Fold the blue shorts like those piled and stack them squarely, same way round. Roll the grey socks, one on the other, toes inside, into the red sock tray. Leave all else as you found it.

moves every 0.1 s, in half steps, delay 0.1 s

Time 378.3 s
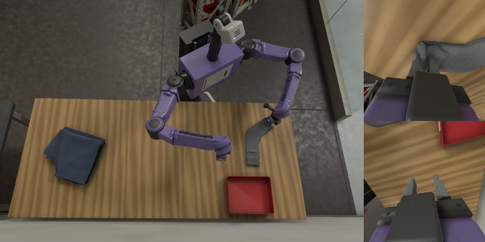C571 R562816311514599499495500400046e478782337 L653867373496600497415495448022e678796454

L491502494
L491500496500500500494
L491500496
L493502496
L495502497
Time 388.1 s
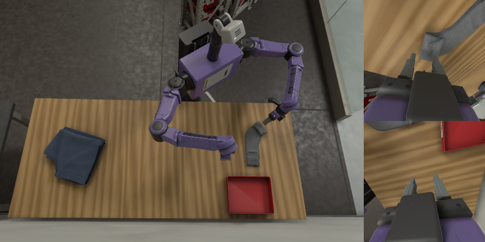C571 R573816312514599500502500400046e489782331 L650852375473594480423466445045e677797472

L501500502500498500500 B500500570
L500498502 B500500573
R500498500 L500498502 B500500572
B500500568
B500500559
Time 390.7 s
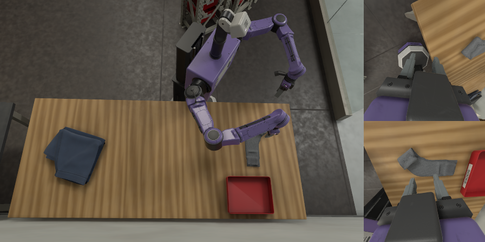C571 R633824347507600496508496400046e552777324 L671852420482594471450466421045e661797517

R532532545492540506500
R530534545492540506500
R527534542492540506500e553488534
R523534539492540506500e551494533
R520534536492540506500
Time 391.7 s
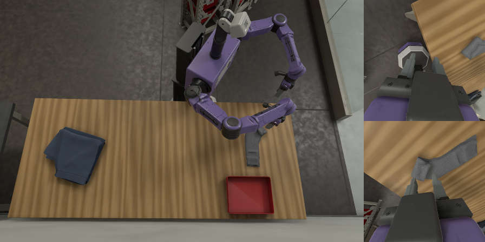C571 R643838362492599487453485413040e572772337 L671851420482594471450466421045e661797517

R509536523498538501500e526510519
R508536518498536501500
R506534516498536501500
R504534516497534503500
R505532514497532503500
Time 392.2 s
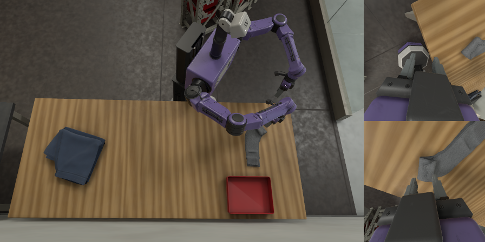C571 R645845366487598488432482429040e577774342 L671851420482594471450466421045e661797517

R503530511498530501500
R502528509498528501500
R500524506498524501500e511512507
R499522504498522501500
hold
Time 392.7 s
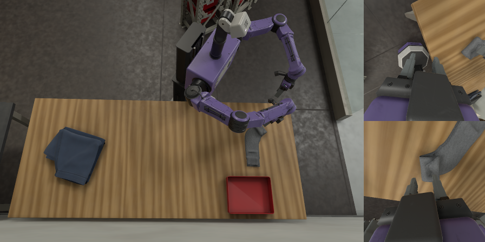C571 R646851368483598489419479445040e580776344 L671851420482594471450466421045e661797517

hold
hold
hold
R498506500500500500497
R499514498500502500500
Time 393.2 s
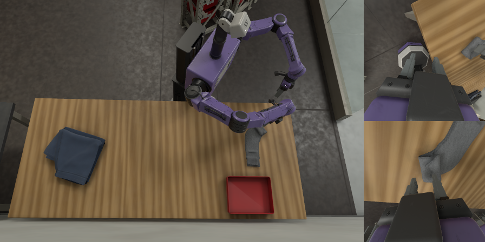C571 R646852369482598489417479448037e581776344 L671851420482594471450466421045e661797517

R497522497
R497526497
R497530497500502500500
R497532497
R497534497500504500500
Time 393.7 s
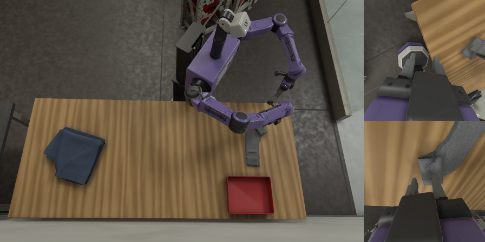C571 R645858368482598489416479450037e581778344 L671851420482594471450466421045e661797517

R499534498
R498534500e505522497
R500530500
R500526500
R500522500500500498495
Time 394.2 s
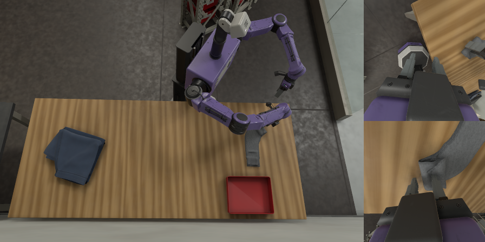C571 R645864368482598489416479451037e582782344 L671852420482594471450466421045e661797517

R498516500
R496508499500500500495
R495502497500500500500
R493500496500500500494
R493500496
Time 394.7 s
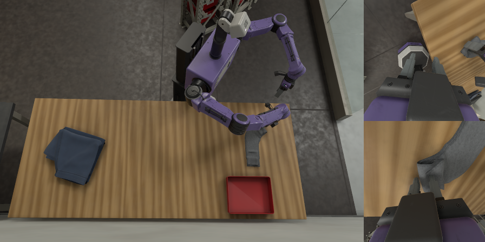C571 R644866367482598489415479451022e582782343 L671851420482594471450466421045e661797517

R493500496500500500493
R493500496
R493502496500500500495
R493502494
R493502494500500500494
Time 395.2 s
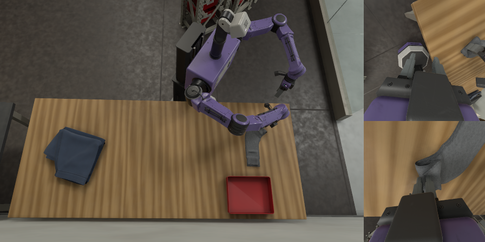C571 R643866367482598489415479451011e581781342 L671852420482594471450466421045e661797517

R493500496500500500494
R493502496500500500507
hold
R497502497500500500497
hold
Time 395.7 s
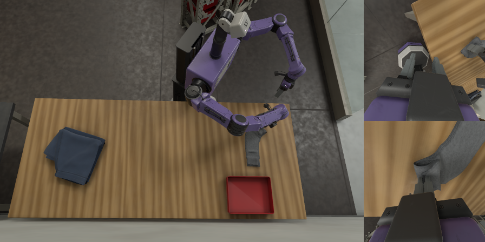C571 R642865366482598489415479451000e580781342 L671851420482594471450466421045e661797517

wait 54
R500496500
R500488500
R500480500
R498474500e495492497
R498474500
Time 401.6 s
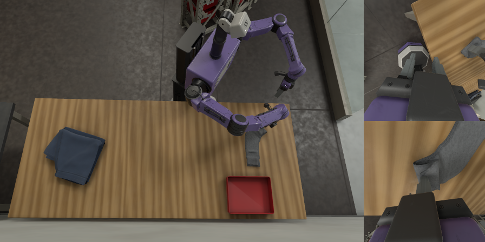C571 R642863366482598489415479451000e579779342 L671852420482594471450466421045e661797517

R498476500500500502507
R500482500499500504500
R502486500496500509513
R509492506492500515500
R514494510489500520509
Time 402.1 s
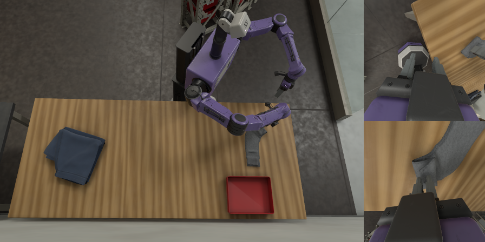C571 R642859366480597488416476451013e581778344 L671851420482594471450466421045e661797517

R519496513486500523500
R521496514486500523508
R521496514486500523500
R514498510486500523508
R507500506486500521500
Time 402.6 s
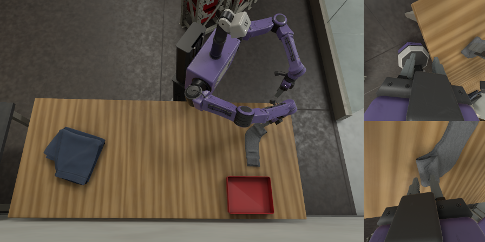C571 R646858368464591480421459454038e591781357 L671851420482594471450466421045e661797517

R501504502487500519507
R498508500490500516500
R497512497490498514507
R495514497492498515500
R493516496493500513504
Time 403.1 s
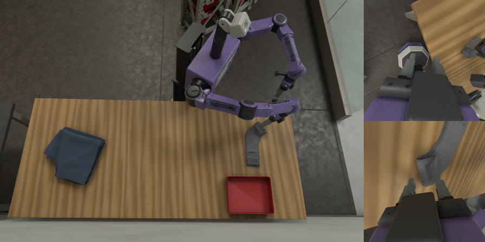C571 R646860369453584473428445458052e595786366 L671851420482594471450466421045e661797517

R492516498493500511500
R492514498494500509500
R495510497
R497504497497500503500
hold
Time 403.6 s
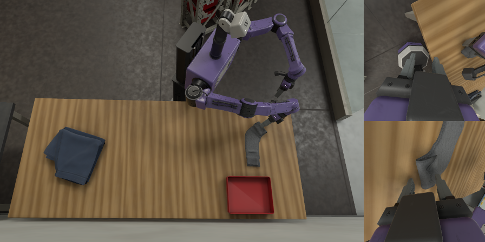C571 R645862368447579469431439460056e597790369 L671852420482594471450466421045e661797517

R500500500
hold
hold
hold
R495502497
R491504496500500500496e496500484
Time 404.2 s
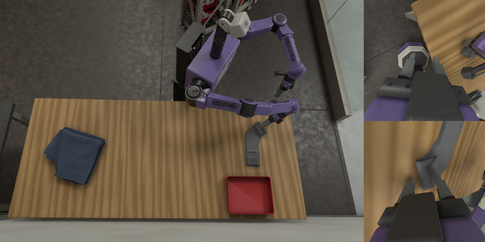C571 R645862368447579469432438460056e597790369 L671851420482594471450466421045e661797517

R487506493
R487508493500500500494
R488508491
R491506494500500500493
R489508493
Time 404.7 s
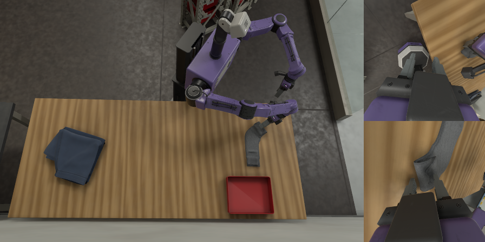C571 R643863367447579469432439460039e596789366 L671852420482594471450466421045e661797517

R491506494500500502493
R489508493
R493506494500500500490
R493508494500500500490
R495506497500500500495
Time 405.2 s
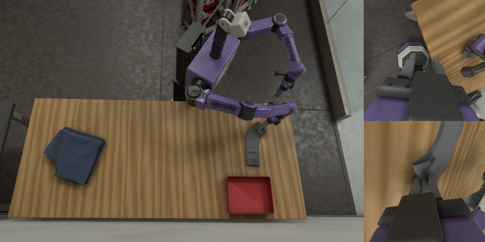C571 R641865366447579469432438461023e595789364 L671852420482594471450466421045e661797517

R495506497
R493506496500500500492
R495504497
R497504497
hold
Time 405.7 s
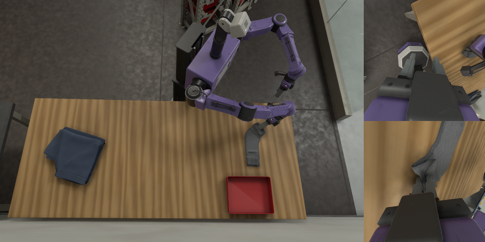C571 R640866365447579469432438460013e595789363 L671851420482594471450466421045e661797517

hold
R499502498500500500495
hold
R498502500500500500495
R500504500500500500495
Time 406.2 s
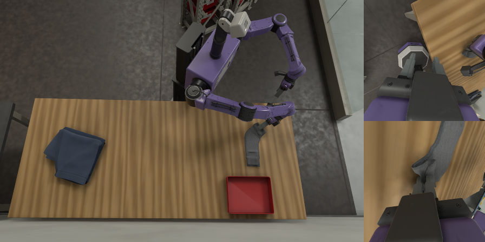C571 R640866365447579469432438460010e595789363 L671851420482594471450466421045e661797517

R500504500500500500495
R500504500502500500495
R500504500502500500495
hold
hold
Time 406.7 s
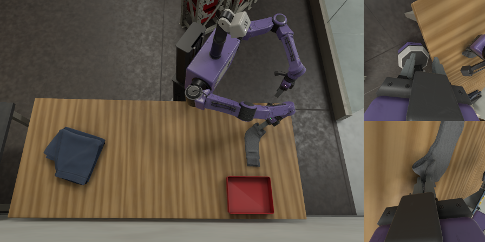C571 R640866365446578469433438460009e595789364 L671851420482594471449466421045e661797517

R500500500504500493500
R500496500507500487500
R500490500511498482500
R500488500514498479500
R500486500514498477500e465474442
R500486498516498475500e458474438
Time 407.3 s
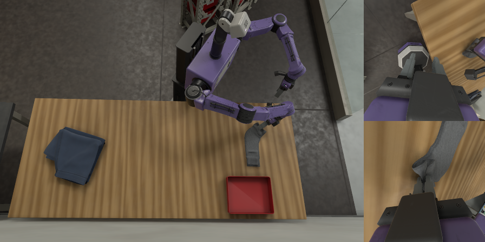C571 R640864365454585473427447457009e591783356 L671851420482594471450466421045e661797517

R499484498517496473500e452476435
R497484497519494472500
R495482497520494470500
R495482497520492470500
R493482494522492468500
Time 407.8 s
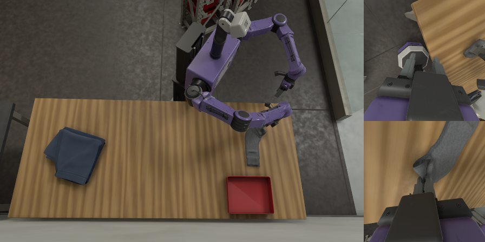C571 R639861364473595483421468449009e580779343 L671851420482594471450466421045e661797518

R491482494522492468500
R489484493525492467500e422506431
R489486493525492467500e416514432
R488488491525492465500e415524436
R488490491527490466500e412528441
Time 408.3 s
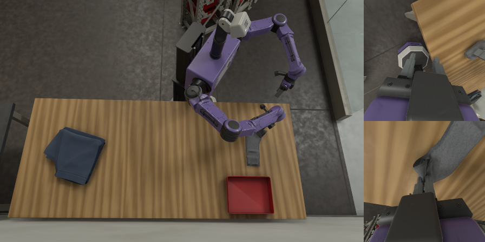C571 R637858363496600497419495441008e565780329 L671851420482594471450466421045e661797518

R486490488527488467500e410532447
R484492488529488468500e409536453
R483492487529486468500e407540458
R483494487529486468500e408544465
R483494485529486468500e408546471
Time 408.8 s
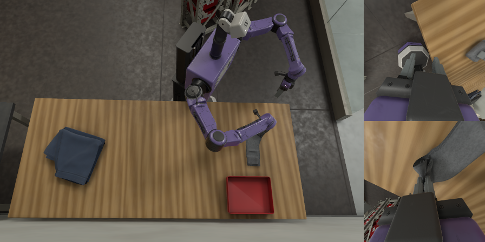C571 R634856361518597517427525436008e546787320 L671851420482594471450466421045e661797518

R483496485529486468500
R483498484528486470500
R482502483530486472500
R483504484529484474500
R483506484529484476500
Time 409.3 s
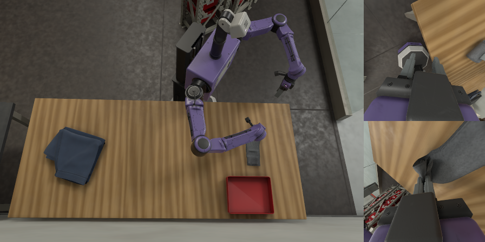C571 R631856358535585538442552437007e530795317 L671851420482594471450466421045e661797518

R485508484526486478500
R485510484524486477500
R487510484524488479500
R487512486523488481500
R491512487523488483500
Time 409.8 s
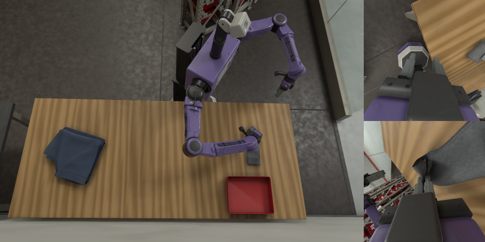C571 R628857355542571557458571443007e522801317 L671851420482594471450466421045e661797518

R490514489522488485500
R492514490520490486500
R492512492517492490500
R495508495512494493500
hold
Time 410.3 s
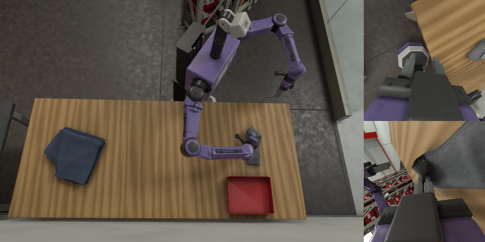C571 R626860352544558569469582452007e521805317 L671851420482594471450466421045e661797517

hold
hold
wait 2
R498502500
R497504497498498500500
R495506495498496500500
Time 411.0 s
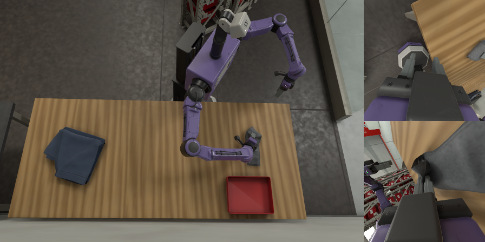C571 R626861352544556570470583453007e521805317 L671851420482594471450466421045e661797517

R496508493498496501500
R496508493498496501500
R496506493498496501505
R499502498
R502496500500498500506
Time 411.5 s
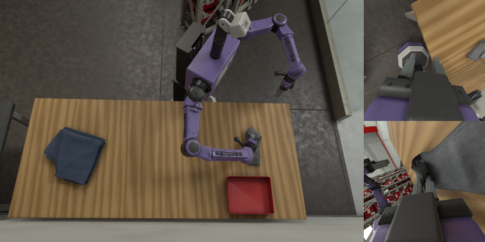C571 R625862351542557571471582450012e522805317 L671852420482594471450466421045e661797517

R503492505
R502488507500500500508
R502490507
R501492502
R495490488
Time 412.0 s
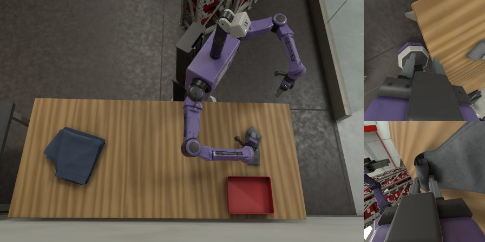C571 R625860352541558571471582450027e522805317 L671851420482594471450466421045e661797517

R487484476
R481478468
R481476468498500501503
R484476473493500504500
R489474479486498507500
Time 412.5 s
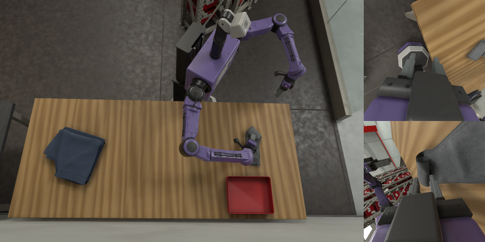C571 R622856346541559570470581449030e519803317 L671851420482594471450466421045e661797517

R489474485481498512500e494486500
R491472485478498513503e498486500
R493472488476498515500e504486499
R493474488474498514500
R496476491471498516500
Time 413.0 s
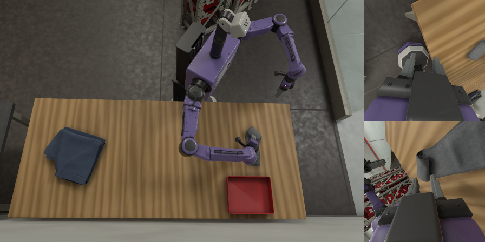C571 R621851343535572560465570438033e519800317 L671852420482594471450466421045e661797517

R495482495471498516504
R500486500471498517500
R503490505471498517500
R508492510469500517500
R511492515469500517504
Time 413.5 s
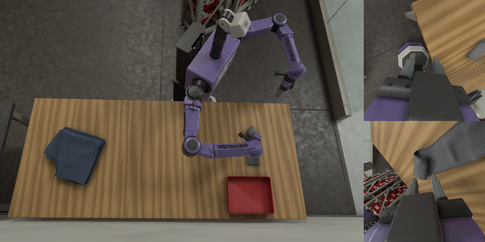C571 R621848343525586545458551425037e523796317 L671851420482594471450466421045e661797517

R514492520469500517500
R517492525469498517500
R518494527467498517500
R519494530467498517503e566474508
R517496529467498517500
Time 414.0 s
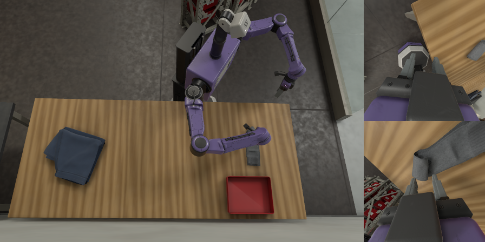C571 R624847348513596524454527416044e535790317 L671851420482594471450466421045e661797517

R516496527469498517500
R515500522469500517500
R514500520469500517503
R512502519469500515500
R512504519469500515500
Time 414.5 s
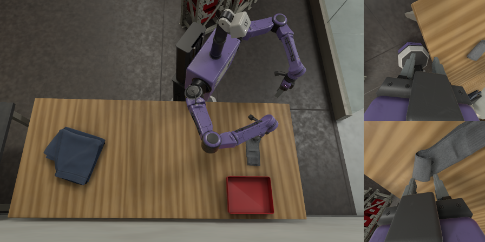C571 R627847353501600502453503412047e549783321 L671852420482594471450466421045e661797517

R512506519471500516500
R510506517471500516503e562480532
R510506517474500514500e560482533
R510508517474500512500
R508508516476500513500
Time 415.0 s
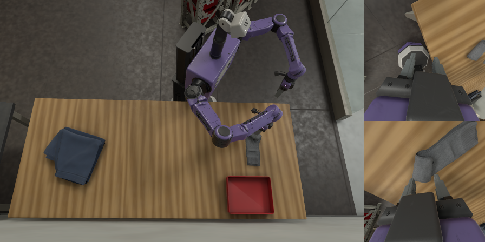C571 R629848356491598483453481414050e561778328 L671851420482594471450466421045e661797517

R508510516476500513500
R507508514479500511500
R507508512481500510503
R506506510482500508500
R506508510484500508500
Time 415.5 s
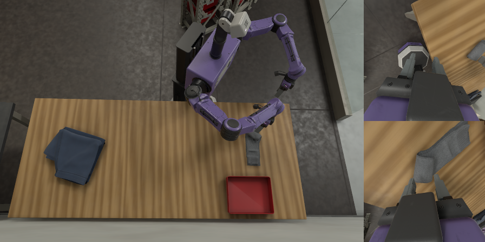C571 R631850359483593469455464418053e571775335 L671852420482594471450466421045e661797517

hold
hold
hold
hold
hold
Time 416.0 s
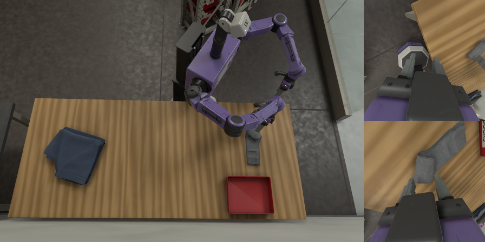C571 R631850360481591464456459420053e574774338 L671851420482594471450466421045e661797517

R500500502
hold
hold
hold
R502502499497504503500
R505504497495510505503
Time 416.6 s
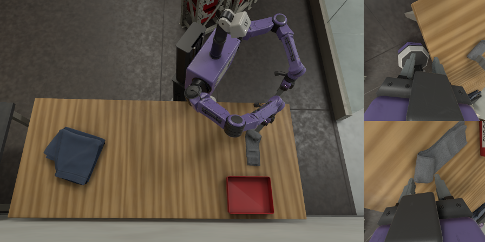C571 R631850360480591464456459420053e574774339 L671851420482594471450466421045e661797517

R507508498490516508500e527504525
R509510496487520509500
R509512498485522511500
R507514496484526513503
R505516497483528512500
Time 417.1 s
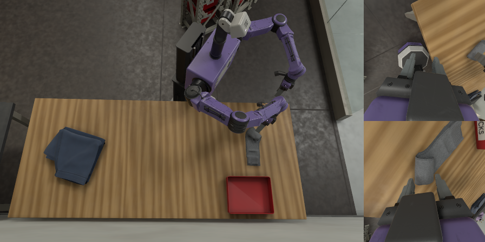C571 R633852359469586460449449430059e581775345 L671851420482594471450466421045e661797517

R504518499483528512500
R502518499483526512500
R498520500484524513500
R496520499486520513500
R496520499489516512503e524526529
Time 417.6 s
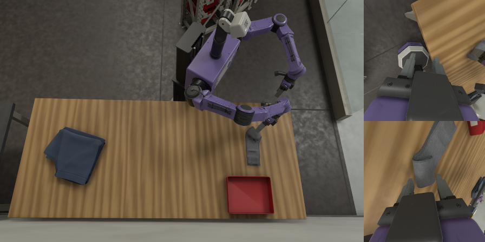C571 R633856359454578458443437447059e588777355 L671851420482594471450466421045e661797517

R496520501491514510500
R496520501491512510500
R496518501492510508500
R496518499492508506500
R493512496
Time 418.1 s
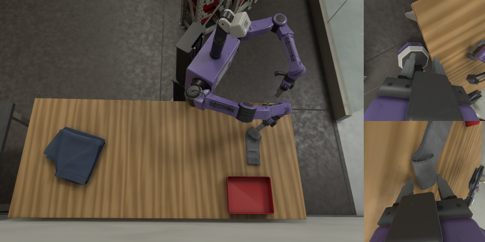C571 R632860359445572457443430456062e592782360 L671851420482594471450466421045e661797517

R489508493498502501497
R488506491
R486506490500500500494
R488508491
R490508491500500500492
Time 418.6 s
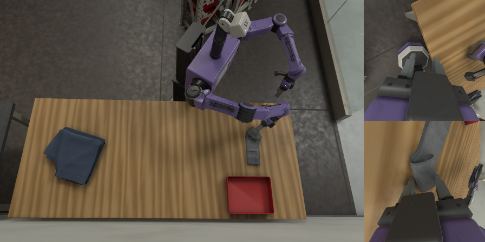C571 R630862358444571457443430457052e592782359 L671851420482594471450466421045e661797517

R491510494
R493510494500500502490
R495510497
R497510497500500500490
R497508497500500500490
